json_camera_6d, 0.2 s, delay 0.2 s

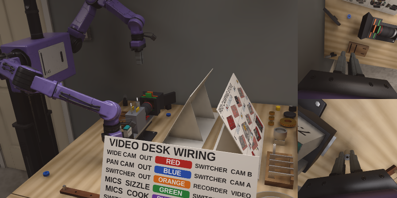R -142 241 1303, 7 93 37, 46 30 -84, 17. L -49 -204 1676, 8 92 37, -37 37 -85, 15. Base. Camera 755, -8 -92 -37
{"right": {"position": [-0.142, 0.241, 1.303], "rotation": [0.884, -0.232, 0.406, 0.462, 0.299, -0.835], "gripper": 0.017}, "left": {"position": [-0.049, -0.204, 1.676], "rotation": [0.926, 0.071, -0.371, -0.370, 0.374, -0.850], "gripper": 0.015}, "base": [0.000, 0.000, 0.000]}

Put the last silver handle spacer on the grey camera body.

{"right": {"position": [-0.146, 0.140, 1.272], "rotation": [0.867, -0.244, 0.434, 0.493, 0.288, -0.821], "gripper": 0.001}, "left": {"position": [-0.049, -0.204, 1.676], "rotation": [0.926, 0.071, -0.372, -0.370, 0.374, -0.850], "gripper": 0.015}, "base": [0.000, 0.000, 0.000]}
